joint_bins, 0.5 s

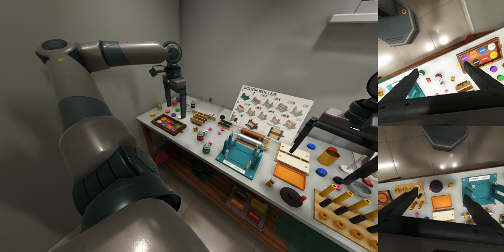R joints 102 11 -84 91 -78 98 -99, 573 29 268, 0 0 -100, 0 100 0, 128. L joints 25 110 -18 116 110 -89 19, 371 566 271, 0 0 -100, 0 100 0, 128. Torso joints 669. Base. Head 55 38. Camera 101 68 607, 45 64 -62, 82 -58 0

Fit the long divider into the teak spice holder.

128 129 128 130 128 128 129 255 127 128 130 129 128 128 130 255 128 172 205 102 128 128
